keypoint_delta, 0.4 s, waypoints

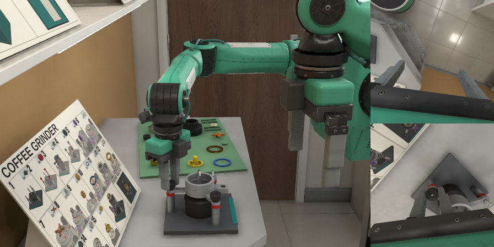R -49 483 931, 0 100 0, 63 0 78, 25. L 171 256 556, 0 100 0, 13 0 -99, 110. Camera 1457, -1 34 94, 100 3 0

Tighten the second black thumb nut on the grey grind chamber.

R501500498511500525488500479 L500500500502500499500500499
